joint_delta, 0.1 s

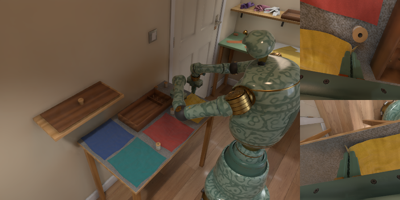R joints 63 20 -61 85 95 -122 5, 525 -108 51, 1 0 -100, -100 0 -1, 2. L joints 64 19 -63 84 97 -122 6, 522 98 51, -1 0 -100, 100 0 -1, 2. Torso joints 276. Base. Camera -172 1128 1106, 53 -57 -63, -74 -67 -3

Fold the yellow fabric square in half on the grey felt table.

R514517489544543472549498 L516518488544543472549498 B500500500
